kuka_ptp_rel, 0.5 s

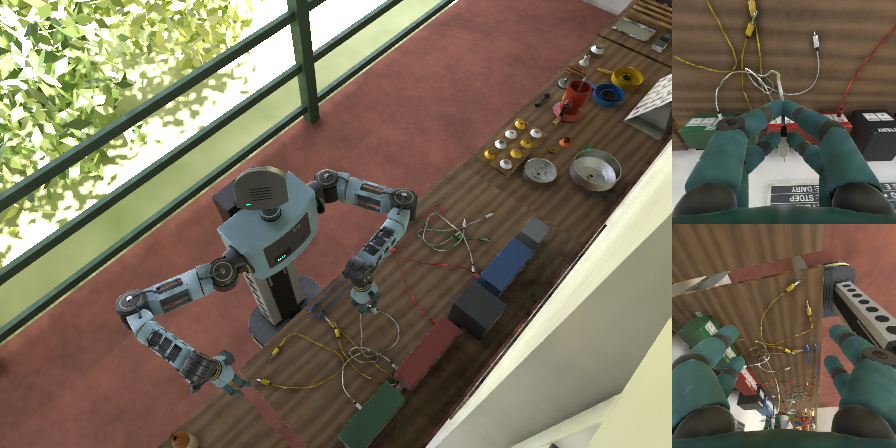R joints 73 114 -58 122 119 -94 -157, 299 -410 1136, 4 26 -96, -98 17 0, 89, tips 19 -53 131, 19 52 131, -19 52 131, -19 -52 131. L joints 93 28 -82 110 87 -98 -11, 428 49 1091, 15 2 -99, 3 100 2, 0, tips 19 3 132, 19 -7 132, -19 -10 131, -19 10 131. Torso joints 760. Base. Camera 833 -419 2594, -40 35 -85, 72 70 -5

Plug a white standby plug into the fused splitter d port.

R: PTP_REL {A1 0.05, A2 0.01, A3 0.12, A4 0.00, A5 0.07, A6 -0.12, A7 0.05}
R: GRIP(89.1)
L: PTP_REL {A1 -10.83, A2 -6.11, A3 -7.38, A4 -16.96, A5 -4.58, A6 9.20, A7 -10.00}
